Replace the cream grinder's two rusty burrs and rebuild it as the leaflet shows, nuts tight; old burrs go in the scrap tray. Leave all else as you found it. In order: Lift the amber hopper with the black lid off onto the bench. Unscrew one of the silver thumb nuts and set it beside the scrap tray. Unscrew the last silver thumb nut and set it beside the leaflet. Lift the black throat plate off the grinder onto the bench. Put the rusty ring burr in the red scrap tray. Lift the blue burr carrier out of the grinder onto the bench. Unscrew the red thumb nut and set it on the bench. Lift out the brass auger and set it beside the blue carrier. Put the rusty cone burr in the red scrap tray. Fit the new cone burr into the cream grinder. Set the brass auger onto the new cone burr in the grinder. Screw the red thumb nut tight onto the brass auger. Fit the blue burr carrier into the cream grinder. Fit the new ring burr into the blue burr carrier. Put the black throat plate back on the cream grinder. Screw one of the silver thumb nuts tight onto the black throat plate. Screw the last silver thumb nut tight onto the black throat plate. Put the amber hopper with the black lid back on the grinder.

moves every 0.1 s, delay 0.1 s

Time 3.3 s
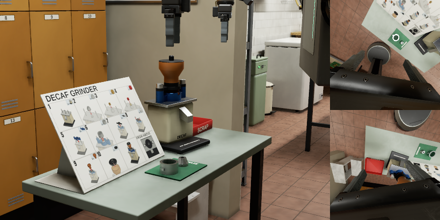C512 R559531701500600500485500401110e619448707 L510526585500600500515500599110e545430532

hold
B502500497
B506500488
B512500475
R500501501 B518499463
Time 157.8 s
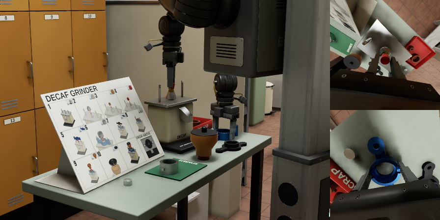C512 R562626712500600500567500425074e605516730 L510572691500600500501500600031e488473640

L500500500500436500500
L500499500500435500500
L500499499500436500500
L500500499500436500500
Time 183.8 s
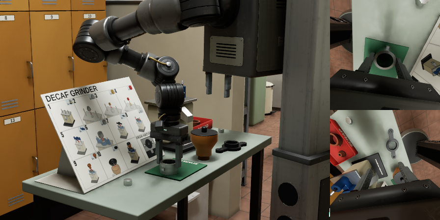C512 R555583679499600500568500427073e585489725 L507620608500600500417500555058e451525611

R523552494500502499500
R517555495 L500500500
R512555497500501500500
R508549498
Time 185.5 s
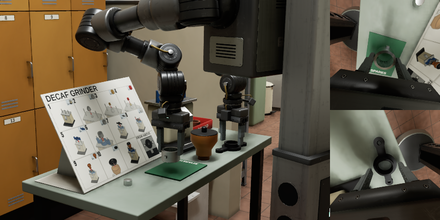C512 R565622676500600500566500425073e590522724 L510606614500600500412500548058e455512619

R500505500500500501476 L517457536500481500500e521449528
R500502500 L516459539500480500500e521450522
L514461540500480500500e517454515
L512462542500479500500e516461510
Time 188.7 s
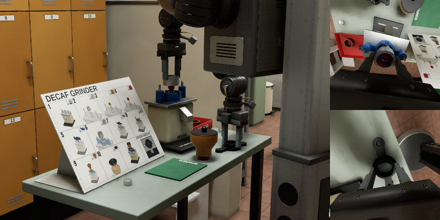C512 R565624676500600500566500425053e590524724 L510566691500600500435500424058e484475639

L500504500
L500504499
L501505499
L501505499
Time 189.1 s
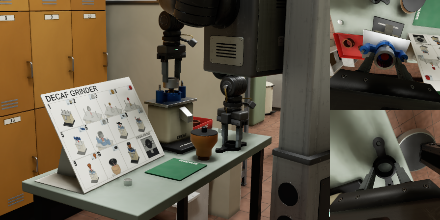C512 R565624676500600500566500425053e590524724 L510568691500600500435500424058e484477640

L500505500
L500504500
L500504500
L500504499
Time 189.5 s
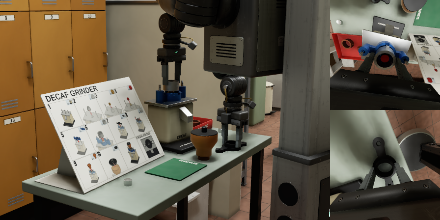C512 R565624676500600500566500425053e590524724 L510570691500600500435500424058e484478640

L500504499
L500505499
L500505500
L500505500
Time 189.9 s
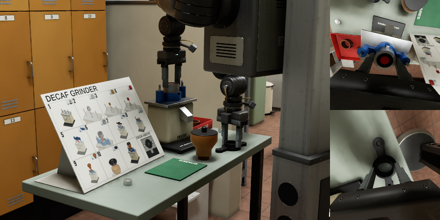C512 R565624676500600500566500425053e590524724 L510573691500600500435500424058e484480640

L500504500
L500504499
L500504499
L500504499
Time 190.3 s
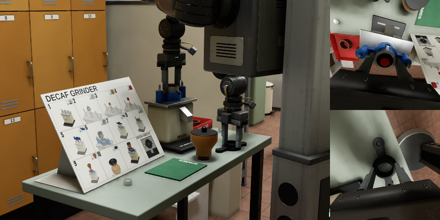C512 R565624676500600500566500425053e590524724 L510575691500600500435500424058e484482641

L500504500
L500504500
L501503500
hold
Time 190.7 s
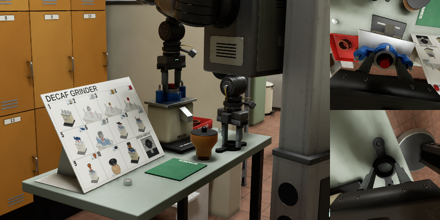C512 R565624676500600500566500425053e590524724 L510577691500600500435500424058e484483641

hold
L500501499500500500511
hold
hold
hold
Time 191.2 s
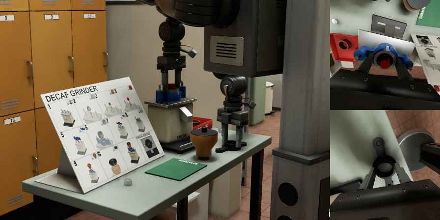C512 R565624676500600500566500425053e590524724 L510577691500600500435500424069e484483641

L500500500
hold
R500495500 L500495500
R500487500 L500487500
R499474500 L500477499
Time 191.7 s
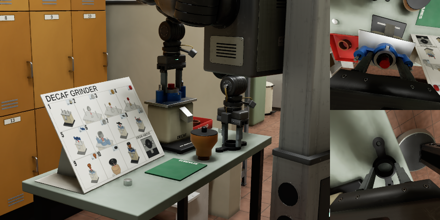C512 R565623676500600500566500425053e590523724 L510576691500600500435500424069e484483641

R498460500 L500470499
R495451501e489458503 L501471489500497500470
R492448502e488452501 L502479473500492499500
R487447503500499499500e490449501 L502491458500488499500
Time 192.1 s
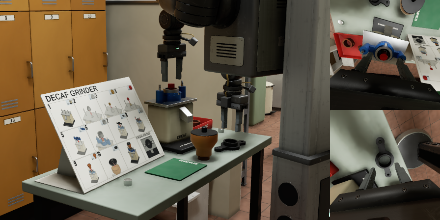C512 R563604677499600500566501425047e587507726 L511565687500600500439500421059e480475637

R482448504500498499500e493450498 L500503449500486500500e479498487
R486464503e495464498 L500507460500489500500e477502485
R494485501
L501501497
